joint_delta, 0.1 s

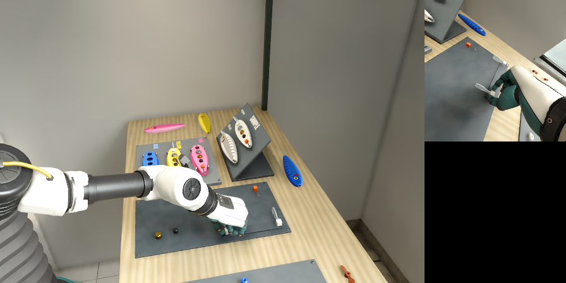R joints -12 54 71 40 -32 42, 352 -654 20, 10 10 -99, 73 -68 0, 7, tips 15 31 125, 15 64 126, 7 44 74, -10 40 66, -21 39 59. Torso joints 430. Base. Camera -148 -978 646, 69 49 -53, 56 -83 -4

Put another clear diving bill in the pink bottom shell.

R499499500501497500494t500505500i500494500m500500500r500500499l500500500 B500500500
